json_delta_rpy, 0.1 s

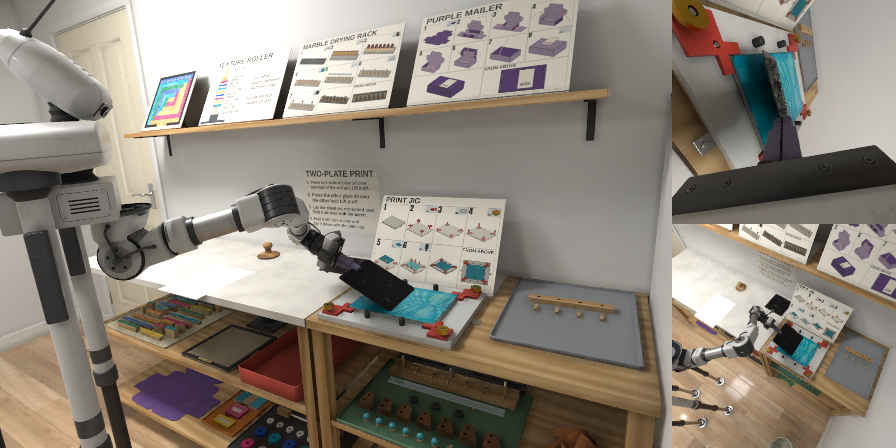R 830 7 901, 47 -77 -43, 22 -37 90, 1. Base. Camera 294 -1058 1326, 40 89 -23, 90 -43 -7

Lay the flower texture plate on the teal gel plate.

{"arm": {"grip": 0.36}}
